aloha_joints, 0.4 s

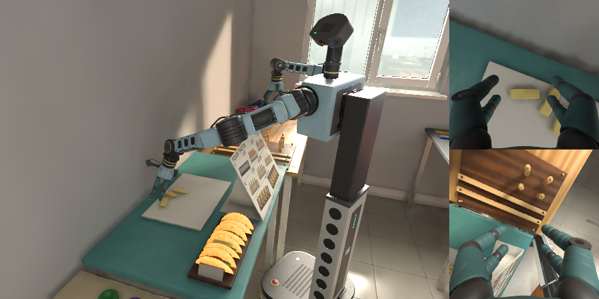R joints 91 52 -81 108 -86 99 8, 454 -199 1147, 0 0 -100, -67 -74 0, 53, tips 19 -35 131, 19 35 131, -19 35 131, -19 -35 131. L joints 51 75 -76 73 -112 49 -37, 481 596 917, 26 27 -93, 71 -71 0, 80, tips 19 48 131, 19 -47 132, -19 -48 131, -19 48 131. Torso joints 823. Base. Camera -494 1212 1629, 62 -66 -42, -72 -69 1
[0.885, 1.313, -1.325, 1.274, -1.950, 0.857, -0.649, 0.71, 0.019, 0.048, 0.131, 0.019, -0.047, 0.132, -0.019, -0.048, 0.131, -0.019, 0.048, 0.131, 1.585, 0.906, -1.412, 1.882, -1.508, 1.724, 0.145, 0.48, 0.019, -0.035, 0.131, 0.019, 0.035, 0.131, -0.019, 0.035, 0.131, -0.019, -0.035, 0.131, 0.823, 0.000, 0.000, 0.000]

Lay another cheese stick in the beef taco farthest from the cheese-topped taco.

[0.820, 1.214, -1.348, 1.143, -1.962, 0.754, -0.647, 0.72, 0.019, 0.048, 0.131, 0.019, -0.047, 0.132, -0.019, -0.048, 0.131, -0.019, 0.047, 0.131, 1.586, 0.907, -1.412, 1.884, -1.508, 1.725, 0.145, 0.48, 0.019, -0.035, 0.131, 0.019, 0.035, 0.131, -0.019, 0.035, 0.131, -0.019, -0.035, 0.131, 0.823, 0.000, 0.000, 0.000]
